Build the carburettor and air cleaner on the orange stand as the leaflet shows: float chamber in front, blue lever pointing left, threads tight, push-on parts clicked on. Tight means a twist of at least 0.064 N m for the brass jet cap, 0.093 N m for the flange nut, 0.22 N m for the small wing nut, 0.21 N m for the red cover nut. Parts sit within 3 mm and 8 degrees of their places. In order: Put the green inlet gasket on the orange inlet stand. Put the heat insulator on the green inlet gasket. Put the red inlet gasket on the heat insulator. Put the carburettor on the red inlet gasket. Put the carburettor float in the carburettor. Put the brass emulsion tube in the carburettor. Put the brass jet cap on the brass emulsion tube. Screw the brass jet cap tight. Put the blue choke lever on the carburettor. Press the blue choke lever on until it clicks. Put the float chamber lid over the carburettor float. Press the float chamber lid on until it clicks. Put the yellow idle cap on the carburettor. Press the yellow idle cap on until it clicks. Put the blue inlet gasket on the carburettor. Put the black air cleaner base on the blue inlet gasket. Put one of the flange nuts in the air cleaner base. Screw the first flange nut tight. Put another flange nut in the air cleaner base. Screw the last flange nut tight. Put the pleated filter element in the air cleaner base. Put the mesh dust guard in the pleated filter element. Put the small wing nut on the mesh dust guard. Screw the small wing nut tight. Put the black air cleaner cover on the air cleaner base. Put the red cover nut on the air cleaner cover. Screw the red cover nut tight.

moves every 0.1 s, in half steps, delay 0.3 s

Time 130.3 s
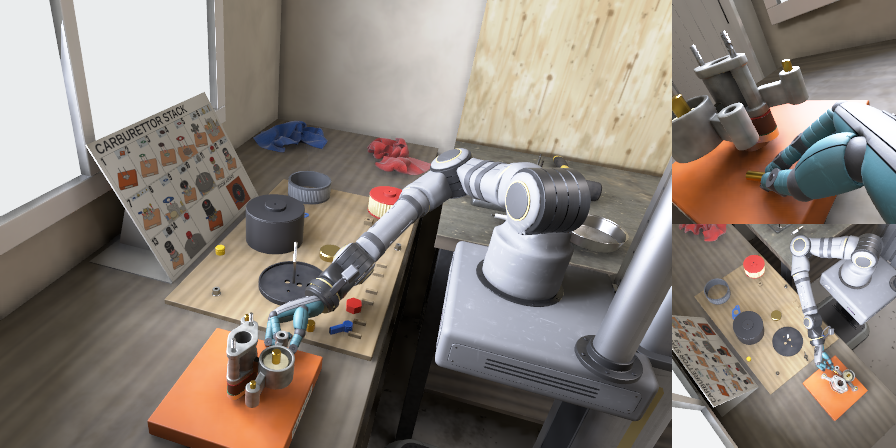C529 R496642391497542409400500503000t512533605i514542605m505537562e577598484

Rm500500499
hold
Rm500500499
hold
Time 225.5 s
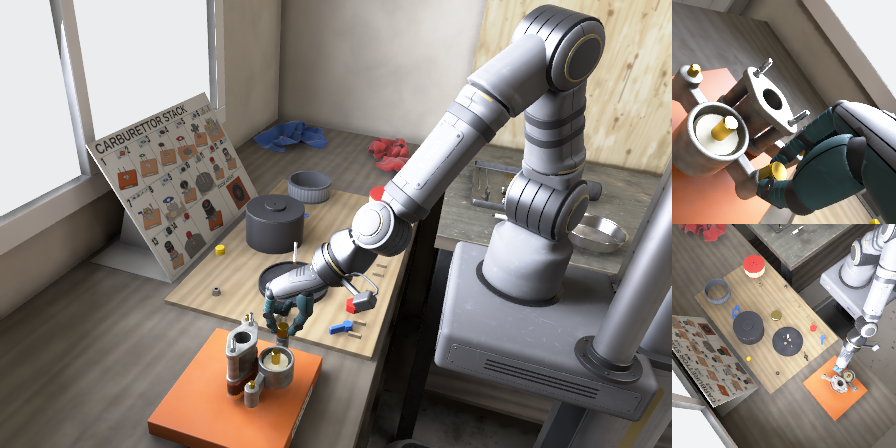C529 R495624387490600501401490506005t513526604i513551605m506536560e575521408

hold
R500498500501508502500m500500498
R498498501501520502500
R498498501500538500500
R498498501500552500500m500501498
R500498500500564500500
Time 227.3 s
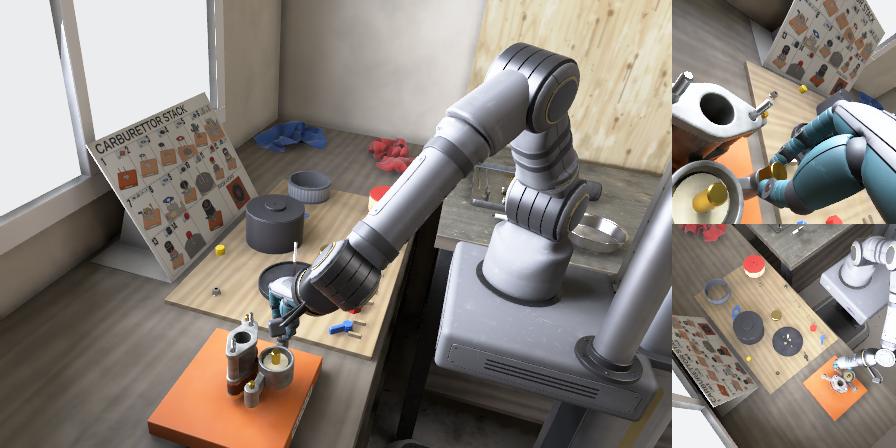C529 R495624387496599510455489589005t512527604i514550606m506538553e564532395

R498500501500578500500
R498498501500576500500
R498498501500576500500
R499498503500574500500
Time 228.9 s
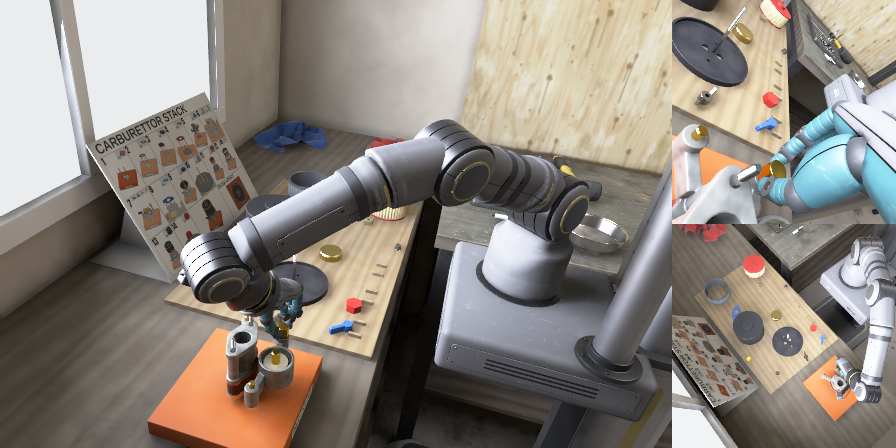C529 R495624387508599508564489576005t513528604i514552606m506538553e545556392

Rt500498500i500501500
Rt500497500i500502500
Rt500495500i500505500m500500501
Rt500497500i500504499m500499505
Rt500498500i500502499m500500505
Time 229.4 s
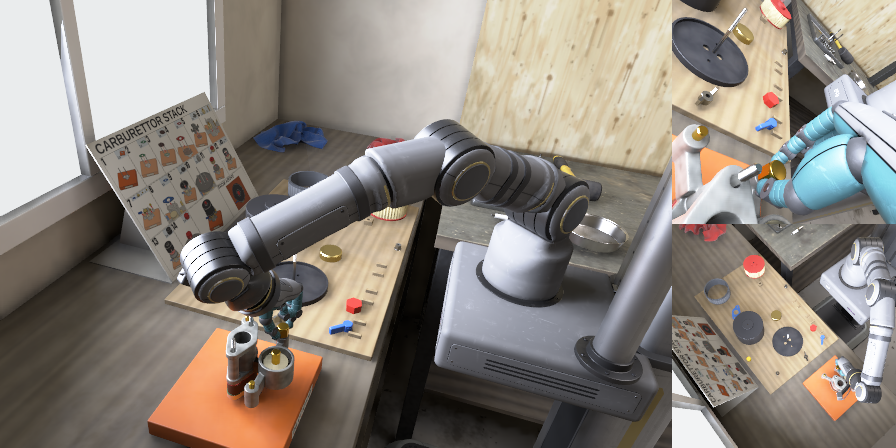C529 R495624387508599508564489576008t513526604i513554606m506538553e545556392

Rm500500505
R501500502499496503500m499500505
R501500502499476503500i499500500
R501500502498450501500
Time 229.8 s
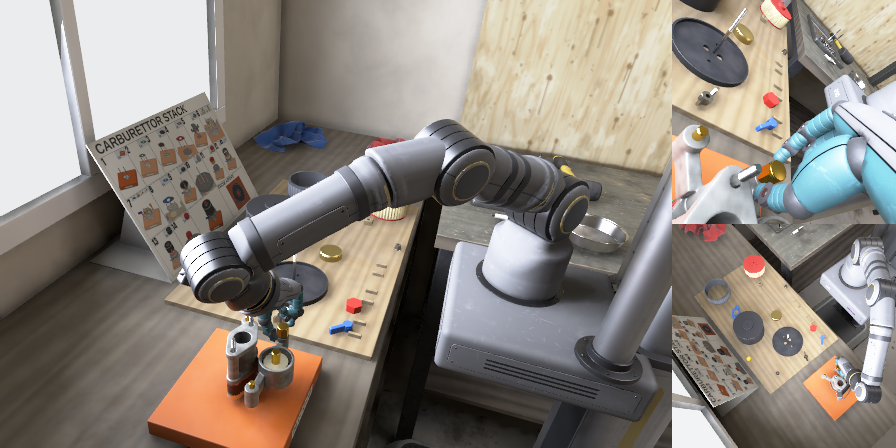C529 R495624387507599508564489576013t513522604i513558605m506537557e545556392

R501500502500422500500
R503500501500402500500i500499500m500500501
R503498501500390500500
R503498501500386500500
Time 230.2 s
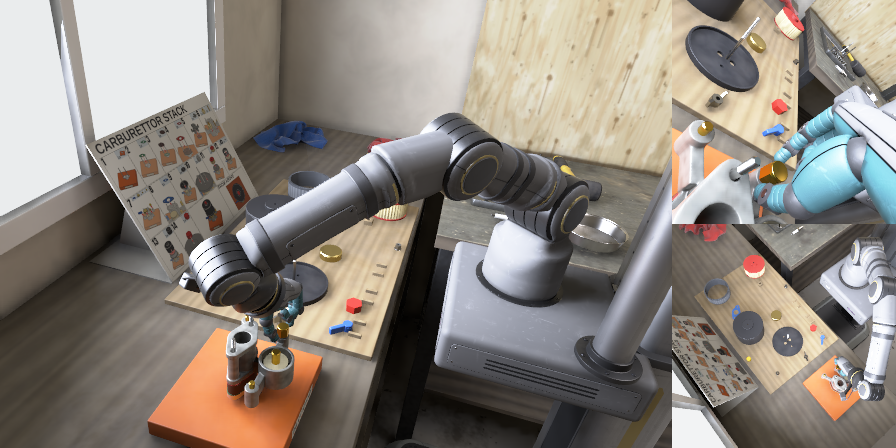C529 R495624387506600508557490582013t513522604i513558605m505537561e547553391

R503498501500384500500
R503498501500384500500
R503498501500382500500
R503498501500382500500
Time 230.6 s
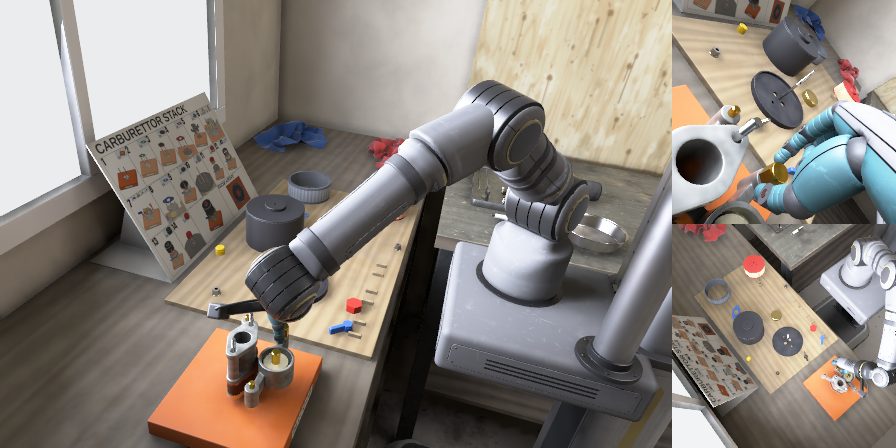C529 R495624387500600510499490600012t513522604i513557605m505537562e556542390

R503500503500384500500
R503500501500384500500
R503500503500390500500
R503500501500398500500
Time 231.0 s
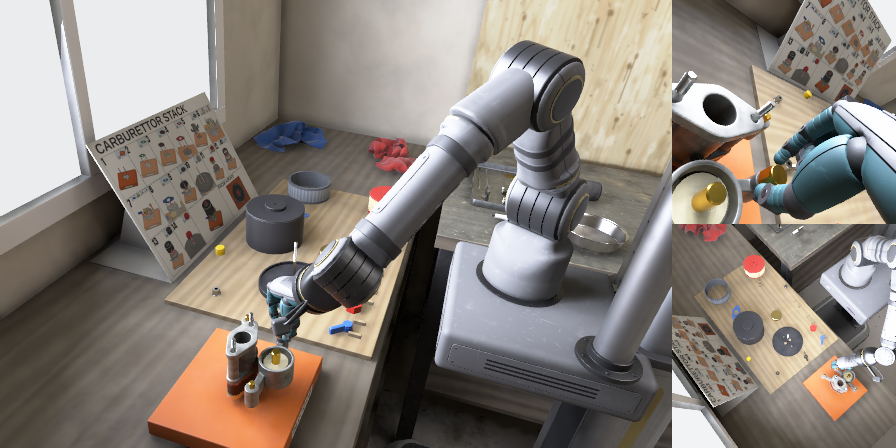C529 R495624387494599508440490579012t513522604i513557605m505537562e566531395

R505500502500416500500
R505502502499434498500
R505502502499458498500
Rt500502500i500498500
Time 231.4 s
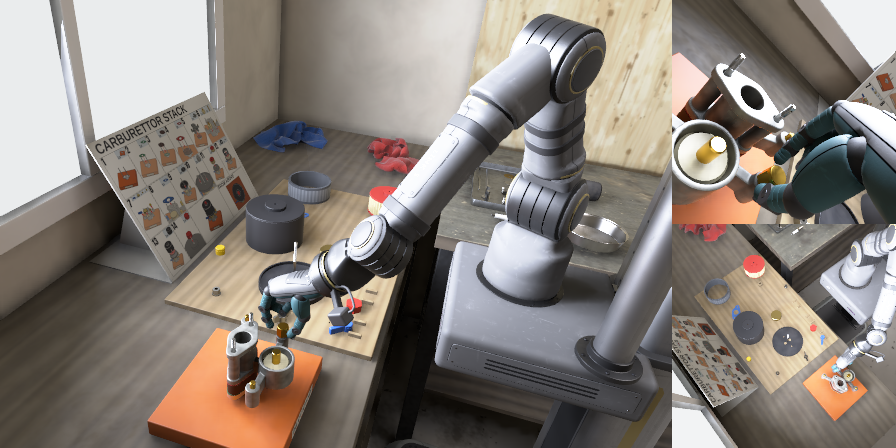C529 R495624387490599504406489533013t513522604i513557605m505537562e573524402

Rt500505500i500496500
R498498501i500496500
Rt499504500i500496500
Rt499504500i500496500
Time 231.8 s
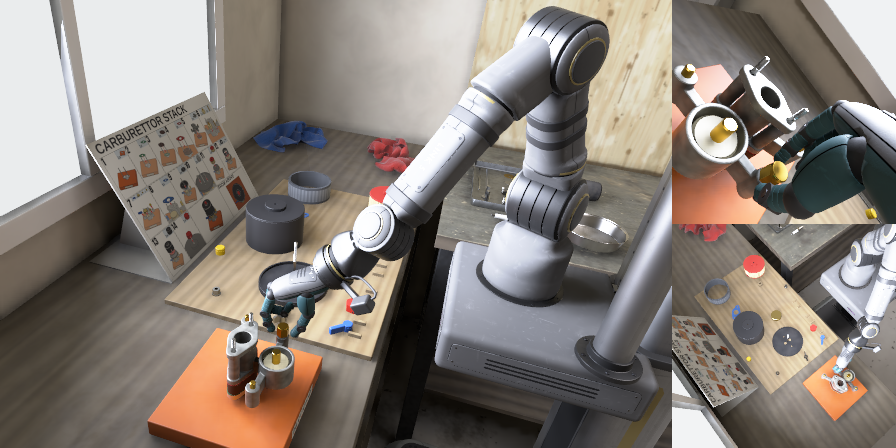C529 R496624387490599502401490510011t513523604i513556605m505537562e575522406

Rt499499500i500495500
Rt500502499i500498499
Rt501506498i501494498m500500499
Rt501509497i501493497m500500497
hold
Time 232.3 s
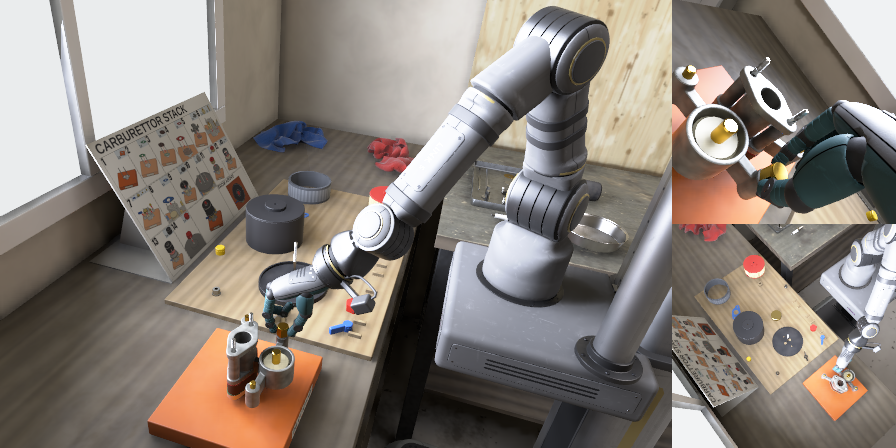C529 R495624387490599502401490510006t513526605i513552606m505537562e575522406

Rm500500497
Rm500500497
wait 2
R499498503500508500500m500500497
R499498503500522500500
R499498503500542500500
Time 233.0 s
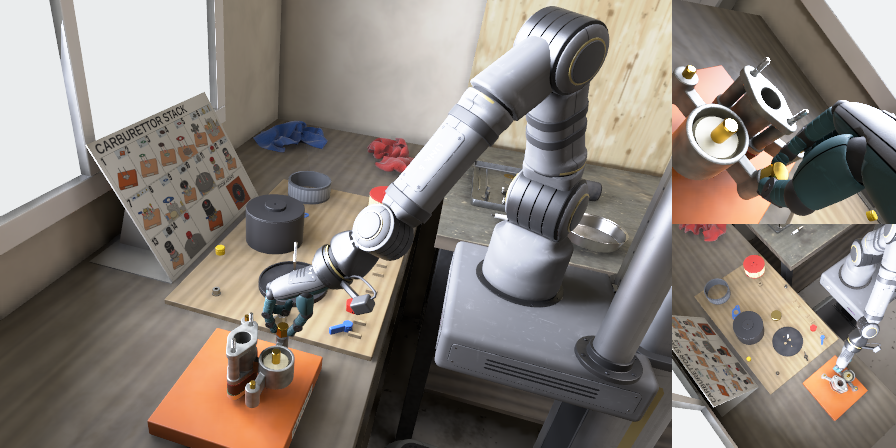C529 R495624387490599502401490510005t513527604i513552605m505537557e575522406

R500498500500558500500m500500498
R500498500500570500500
R501500502500576500500
R503500501500580500500
